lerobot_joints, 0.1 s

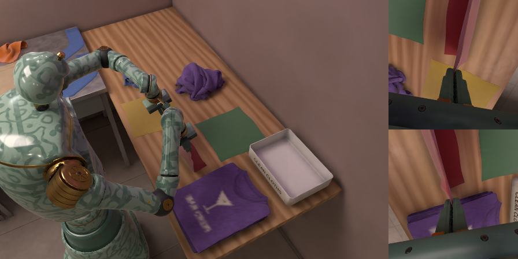R joints 51 15 -41 108 141 164 66, 489 -108 962, 24 0 -97, 97 2 24, 2. L joints 83 32 -82 110 101 -111 22, 481 112 962, 23 0 -97, -97 -1 -23, 3. Torso joints 336. Base. Camera 198 -813 1984, 27 58 -77, 89 -45 -3
{"right_j1.pos": 51.1, "right_j2.pos": 15.2, "right_j3.pos": -41.4, "right_j4.pos": 107.8, "right_j5.pos": 140.7, "right_j6.pos": 163.6, "right_j7.pos": 66.2, "right_grip.pos": 2, "left_j1.pos": 82.6, "left_j2.pos": 32.4, "left_j3.pos": -82.2, "left_j4.pos": 109.7, "left_j5.pos": 101.3, "left_j6.pos": -110.5, "left_j7.pos": 22.2, "left_grip.pos": 2, "t1.pos": 335.7, "forward.pos": 0.0, "left.pos": 0.0, "turn_left.pos": 0.0}

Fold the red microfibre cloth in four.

{"right_j1.pos": 54.6, "right_j2.pos": 19.0, "right_j3.pos": -45.1, "right_j4.pos": 114.5, "right_j5.pos": 144.0, "right_j6.pos": 164.0, "right_j7.pos": 72.3, "right_grip.pos": 0, "left_j1.pos": 86.0, "left_j2.pos": 33.6, "left_j3.pos": -83.0, "left_j4.pos": 115.9, "left_j5.pos": 101.4, "left_j6.pos": -113.0, "left_j7.pos": 28.1, "left_grip.pos": 0, "t1.pos": 336.1, "forward.pos": -0.1, "left.pos": 0.0, "turn_left.pos": 0.0}
